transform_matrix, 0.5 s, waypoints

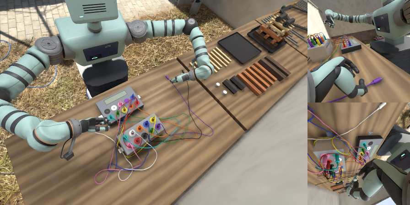R 593 -103 1030, 41 90 -10, -68 23 -70, 10, tips 14 23 90, 15 56 91, 6 36 62. L 417 352 870, -58 -10 -81, -15 99 -1, 11, tips 14 -23 90, 14 -56 91, 6 -37 62. Base. Camera 796 -108 1584, -35 33 -88, 47 87 14
right matrix: 0.607 -0.679 0.414 0.593 -0.356 0.234 0.905 -0.103 -0.711 -0.696 -0.099 1.030; gripper: 0.010; thumb: 0.014 0.023 0.090; index: 0.015 0.056 0.091; middle: 0.006 0.036 0.062
left matrix: -0.798 -0.154 -0.583 0.417 -0.120 0.988 -0.097 0.352 0.591 -0.008 -0.807 0.870; gripper: 0.011; thumb: 0.014 -0.023 0.090; index: 0.014 -0.056 0.091; middle: 0.006 -0.037 0.062
base: 0.000 0.000 0.000

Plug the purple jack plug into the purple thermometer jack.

right matrix: 0.607 -0.678 0.414 0.593 -0.353 0.236 0.905 -0.106 -0.712 -0.696 -0.096 1.030; gripper: 0.011; index: 0.014 0.056 0.091
left matrix: -0.799 -0.154 -0.582 0.416 -0.122 0.988 -0.094 0.349 0.589 -0.004 -0.808 0.872; gripper: 0.010
base: 0.000 -0.001 0.001
